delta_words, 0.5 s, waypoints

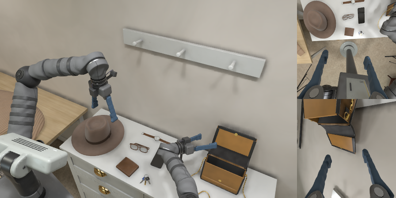R 310 948 813, 90 17 40, -44 37 82, 109. L -205 695 770, 0 100 0, 74 0 -67, 124. Camera 1201, 0 63 78, 100 0 0

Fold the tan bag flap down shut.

R right 61 down 26 away 29 close 3 L right 0
